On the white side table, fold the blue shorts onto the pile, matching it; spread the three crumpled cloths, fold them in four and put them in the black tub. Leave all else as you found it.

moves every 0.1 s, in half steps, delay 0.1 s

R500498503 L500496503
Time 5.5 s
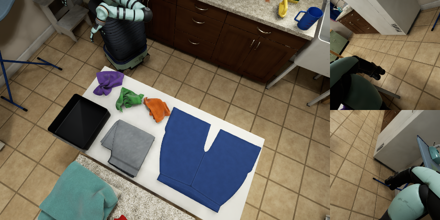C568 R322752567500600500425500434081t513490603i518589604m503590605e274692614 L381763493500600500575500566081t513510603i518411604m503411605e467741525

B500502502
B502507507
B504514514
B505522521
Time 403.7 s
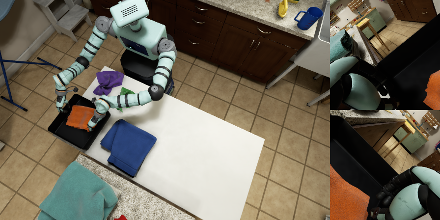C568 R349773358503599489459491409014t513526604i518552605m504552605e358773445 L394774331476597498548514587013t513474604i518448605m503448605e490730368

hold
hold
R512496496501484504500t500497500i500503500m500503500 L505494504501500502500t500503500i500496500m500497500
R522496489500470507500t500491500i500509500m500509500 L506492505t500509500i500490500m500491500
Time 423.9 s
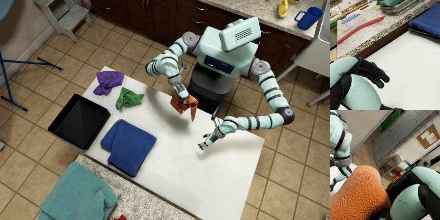C568 R526706343512597479548476415006t508520604i518538604m503540606e485727406 L558768310469594515551504586046t513490604i518431605m503431605e658725335

hold
hold
hold
hold
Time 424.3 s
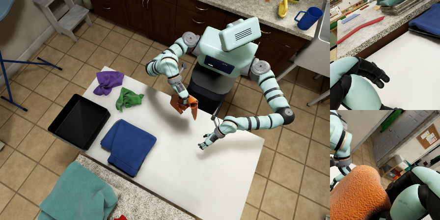C568 R526706343512597479548476415006t508520604i518538604m503540606e485727406 L558768310469594515551504586046t513490604i518431605m503431605e658725335

hold
hold
hold
hold
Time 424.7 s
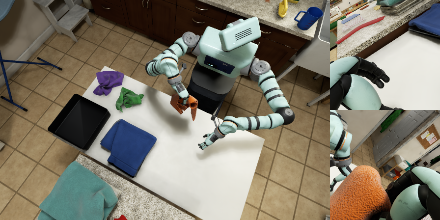C568 R526706343512597479548476415006t508520604i518538604m503540606e485727406 L558768310469594515551504586046t513490604i518431605m503431605e658725335

hold
hold
hold
hold
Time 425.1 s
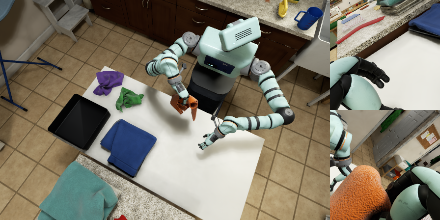C568 R526706343512597479548476415006t508520604i518538604m503540606e485727406 L558768310469594515551504586046t513490604i518431605m503431605e658725335

hold
hold
L507492513505502506500t500497500i500502500m500501500
L512486523509504513500t500494500i500505500m500505500
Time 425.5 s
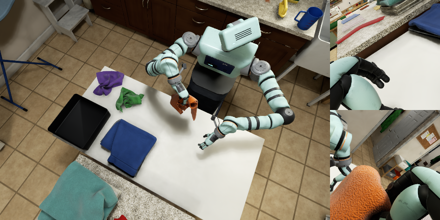C568 R525706342512597479548476415006t508520604i518538604m503540606e485727406 L559768310467593516552503586046t513490604i518431605m503431605e660725336

L515482531513506518500
L516480533516506518500t500495500i500505500m500505500
L516480535517506520500i500502500m500501500
L514478537519506523500t501485497i500510498m500504499
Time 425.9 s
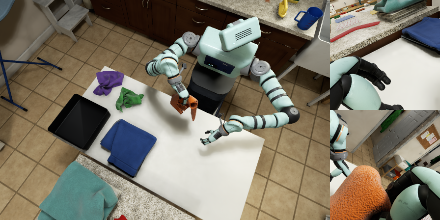C568 R526706343512597479548476415006t508520604i518538604m503540606e485727406 L562764319454584529555501583034t513484604i518437605m503437605e668726338

L514480539520508525500t500499500i500501500m500501500
L514480539520508525500t501486497i500510498m500506499
L511480539520508525500t499506501i500497501m500500501
L507480540520508525500i500497501
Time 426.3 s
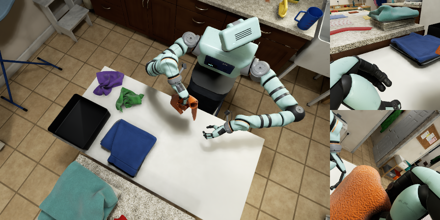C568 R526706343512597479548476415006t508520604i518538604m503540606e485727406 L564760326443571542559500581020t513475603i518444604m503440604e676728341

L504480536519508523500
L500482534518506524500
L499484533516506523500
L498486531517506520500
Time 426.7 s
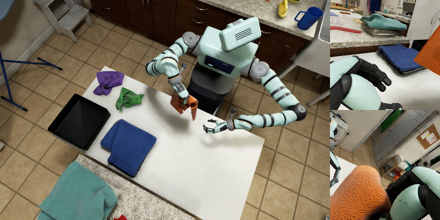C568 R526706342512597479548476415006t508520604i518538604m503540606e485727406 L564756334434553554563500577031t512482604i518439605m503439605e680731343

L497486527516504518500
L496488522512504516500
L498492514
hold
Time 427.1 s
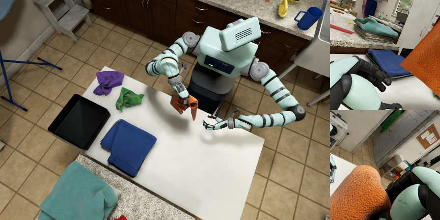C568 R526706342512597479548476415006t508520604i518538604m503540606e485727406 L563753338431541559565500576031t512483604i518438605m503439605e682735344

hold
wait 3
R500496500500494500500
R499496498500488500500
R499498498500484500500
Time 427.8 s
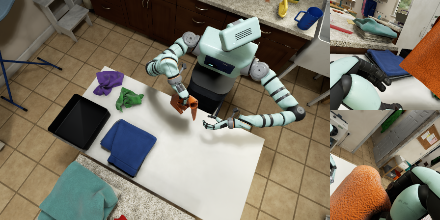C568 R526705342513597480551476418006t508520604i518538604m503540606e486727405 L563753338431541559565500576031t512483604i518438605m503439605e682735344

R499498496500480500500
R498496494499478498500
R499496496499478498500
R499498496500476500500
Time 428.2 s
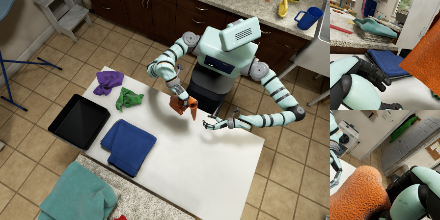C568 R525705341516597481562476426006t508520604i518538604m503540606e488727404 L563753338431541559565500576031t512483604i518438605m503439605e682735344

R500498493500476500500
R500496493500476500500
R498496494498474501500
R498496494500474500500
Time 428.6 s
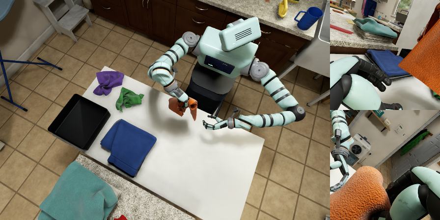C568 R525705338519597485575476438006t509520604i518539604m503540606e491725401 L563753338431541559565500576031t512483604i518438605m503439605e682735344

R500496493500476500500
R500498493500476500500
R498498494500476500500
R499496496498478501500
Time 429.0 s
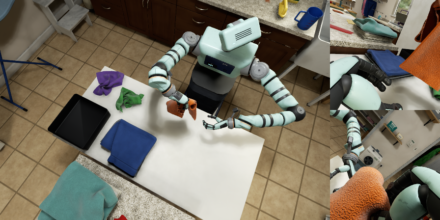C568 R525706336521597489585476454006t510521604i518539604m503540606e496721398 L563753338431541559565500576031t512483604i518438605m503439605e682735344

R499496496498482501500
R499498498500484500500
R500498500499486498500
R498496501499492498500
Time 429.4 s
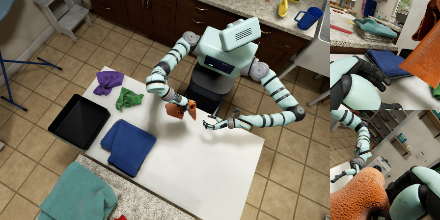C568 R525706335523597492591475467006t511521604i518539604m503540606e499717397 L564753338431541559565500576031t512483604i518438605m503439605e682735344

R500496503500496500500
hold
hold
hold
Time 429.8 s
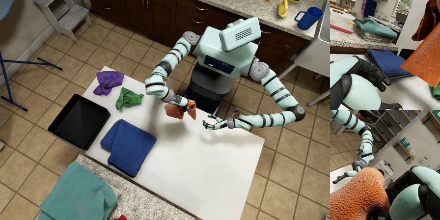C568 R525706334523597492592475469006t511521604i518539604m503540606e500716397 L564753338431541559565500576031t512483604i518438605m503439605e682735344

hold
hold
R498498504
hold
hold
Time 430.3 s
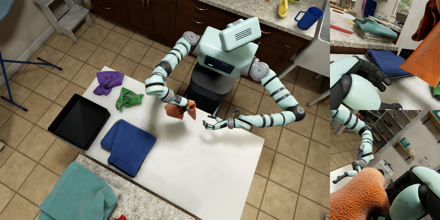C568 R525706334523597492592476469006t511521604i518539604m503540606e500716397 L564753338431541559565500576031t512483604i518438605m503439605e682735344

hold
hold
R499498506
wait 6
L490484490504504502500
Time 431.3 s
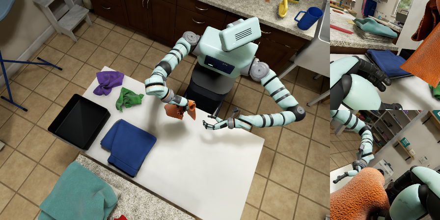C568 R525706334523597492592476469006t511521604i518539604m503540606e500716397 L563753338431541559565500576031t512483604i518438605m503439605e682735344

L482472476506508505500
L475468469507512507500
L474464467509512509500
L472464471510514510500
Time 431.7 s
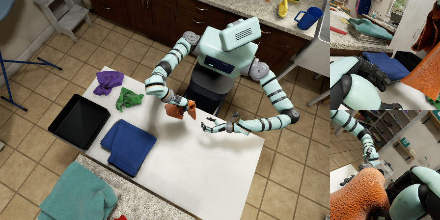C568 R525706334523597492592476469006t511521604i518539604m503540606e500716397 L558746330435533568572499569031t512483604i518438605m503439605e674743340

L472468478510514510500
L472476488510514510500
L473484497510514510500
L476492508507510507500e458532496
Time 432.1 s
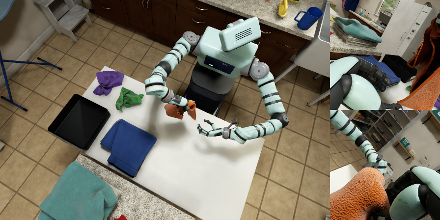C568 R525706334523597492592476469006t511521604i518539604m503540606e500716397 L552742328441523578580500561031t512483604i518438605m503439605e663749338

L476496518e470520497
L474500526e480508497
L473502532e483504497
L474506536
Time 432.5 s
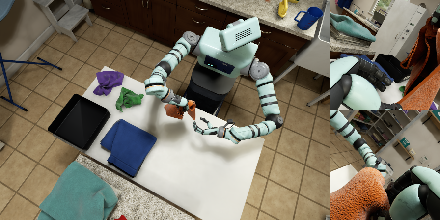C568 R525706334523597492592476469006t511521604i518539604m503540606e500716397 L547742333441522578580500560031t512483604i518438605m503439605e659752337

L475508540
L478510541
L483512537
L490506524
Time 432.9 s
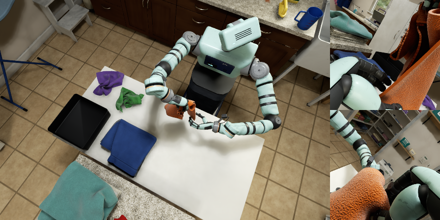C568 R525706334523597492592476469006t511521604i518539604m503540606e500716397 L543745340441522578580500560031t512483604i518438605m503439605e657752337

L498500511
hold
hold
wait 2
R501496504
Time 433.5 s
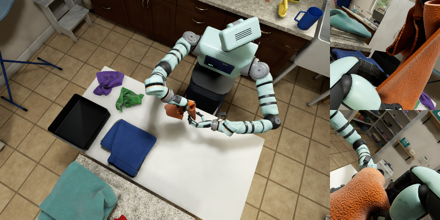C568 R525706334523597492592475469006t511521604i518539604m503540606e500716397 L542745341441522578580500560031t512483604i518438605m503439605e657752337

hold
Lt500495500i500505500m500505500
hold
Li500505500m500506500
Lt500496501i500506500m500506500
Li500505500m500506500
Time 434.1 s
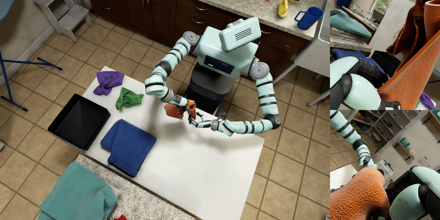C568 R525706334523597492592476469006t511521604i518539604m503540606e500716397 L542745341441522578580500560022t512478604i518443605m503444606e657752337

Lt500496500i500506500m500506500
Lt500494500i500506500m500506500
Lt500494500i500506500m500506500
Lt500495500i500506500m500506500
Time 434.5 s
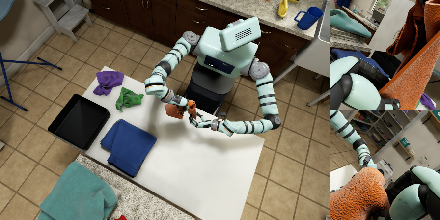C568 R525706334523597492592476469006t511521604i518539604m503540606e500716397 L542745341441522578580500560010t512473605i518450606m503451606e657752337

Lt500494500i500506500m500506500
Lt500494499i500506499m500506499
Lt500494499i500507498m500506499
hold
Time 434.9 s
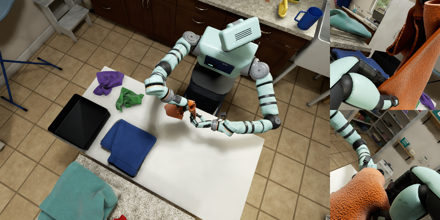C568 R525706334523597492592476469006t511521604i518539604m503540606e500716397 L542745341441522578580500560002t512471605i518456606m503456607e657752337

Lt502483494i499510496m501507496
Lt504469485i497519491m501511493
Lt506459475i496526485m502515490
hold
Lm503513492
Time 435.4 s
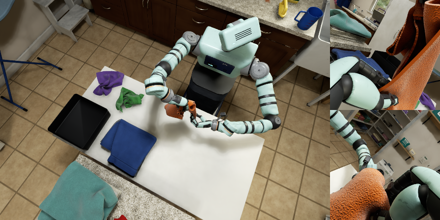C568 R525706334523597492592476469006t511521604i518539604m503540606e500716397 L542745341441522578580500560000t513468605i518457606m502458605e657752337

Li496526484
Li496527484
hold
hold
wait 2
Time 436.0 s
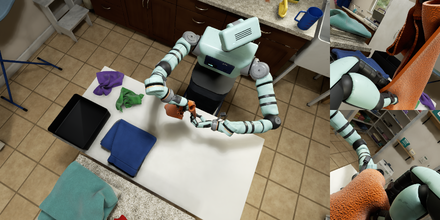C568 R525706334523597492592476469006t511521604i518539604m503540606e500716397 L542745341441522578580500560000t513468605i518457606m503458605e657752337

hold
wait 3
R500498507501504502500 L513484498492496496500
R500500507503506500500 L527472493487494492500
R500498510503508500500 L535464490485494489500
